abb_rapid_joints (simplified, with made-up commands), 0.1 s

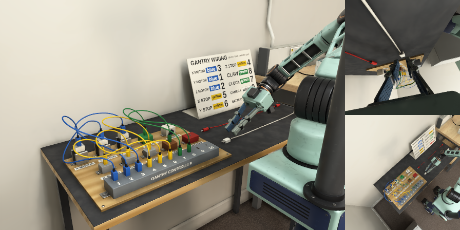R joints 77 59 47 104 3 62 55, 402 -104 50, 3 79 -62, -100 4 0, 24. Torso joints 308. Base. Camera -309 676 514, 76 -53 -37, -58 -82 -1
MoveAbsJ [77.1,58.6,47.5,104.1,2.8,62.0,54.9], v10, fine, tool0;
g_MoveTo 23.8;
Set_torso [307.7];
Set_base [0.0,0.0,0.0];

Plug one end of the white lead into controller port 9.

MoveAbsJ [75.9,59.4,47.1,103.4,2.1,62.4,54.6], v50, fine, tool0;
Set_base [0.0,0.1,0.0];
